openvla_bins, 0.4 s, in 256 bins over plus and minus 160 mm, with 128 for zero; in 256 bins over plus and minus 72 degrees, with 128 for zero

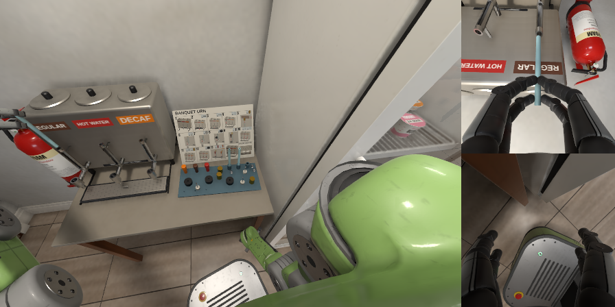R 128 541 959, 15 60 78, 79 41 -46, 126, tips 18 -74 147, 18 74 147, -18 74 147, -18 -74 147. L -691 -105 529, -10 -12 99, -99 11 -9, 0, tips 18 5 146, 18 -8 146, -18 -12 147, -18 12 147. Base. Head -26 50. Camera 1526, 0 -64 -77

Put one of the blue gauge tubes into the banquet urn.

128 128 128 128 128 128 255 128 128 128 128 128 128 128 128 128 128 128 128 127 132 134 128 128 128 0 128 128 128 128 128 128 128 128 128 128 128 128 128 128 128 128 128
